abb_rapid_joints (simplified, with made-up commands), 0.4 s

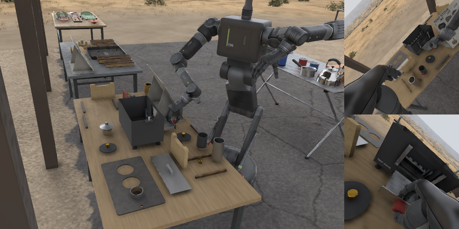R joints 46 21 -81 78 5 -78 101, 524 -132 59, 13 -6 -99, 85 -50 14, 26, tips 15 27 124, 24 69 125, 7 69 125, -10 43 56, -22 42 51. L joints -36 113 39 99 125 -55 -28, 455 339 444, 0 0 -100, -70 71 0, 96, tips 15 12 123, 21 -106 124, 4 -106 125, -13 -107 122, -28 -104 102. Torso joints 381. Base. Camera 1768 763 883, -72 -53 -45, -61 79 4
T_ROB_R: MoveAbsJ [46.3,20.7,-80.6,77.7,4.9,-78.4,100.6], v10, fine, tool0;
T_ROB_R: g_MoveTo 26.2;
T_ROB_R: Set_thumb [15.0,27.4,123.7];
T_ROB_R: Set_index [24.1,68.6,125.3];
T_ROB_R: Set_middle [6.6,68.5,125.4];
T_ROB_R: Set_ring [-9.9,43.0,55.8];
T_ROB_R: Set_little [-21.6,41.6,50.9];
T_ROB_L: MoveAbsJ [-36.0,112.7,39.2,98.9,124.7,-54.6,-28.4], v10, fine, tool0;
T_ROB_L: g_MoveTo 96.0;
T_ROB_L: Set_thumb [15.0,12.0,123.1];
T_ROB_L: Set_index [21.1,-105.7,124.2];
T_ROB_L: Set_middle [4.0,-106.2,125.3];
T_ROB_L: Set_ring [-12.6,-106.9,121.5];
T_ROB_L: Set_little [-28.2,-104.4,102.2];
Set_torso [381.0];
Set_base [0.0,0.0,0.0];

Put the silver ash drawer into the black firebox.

T_ROB_R: MoveAbsJ [48.4,19.7,-79.0,68.2,5.3,-70.9,97.4], v150, fine, tool0;
T_ROB_R: g_MoveTo 11.4;
T_ROB_R: Set_thumb [17.8,55.6,113.7];
T_ROB_R: Set_index [21.8,51.7,120.0];
T_ROB_R: Set_middle [5.8,50.0,116.2];
T_ROB_R: Set_ring [-10.2,42.5,56.0];
T_ROB_R: Set_little [-21.0,40.7,51.7];
T_ROB_L: MoveAbsJ [-35.9,112.6,39.2,99.0,124.6,-54.6,-28.3], v10, fine, tool0;
Set_base [0.1,-0.1,0.0];
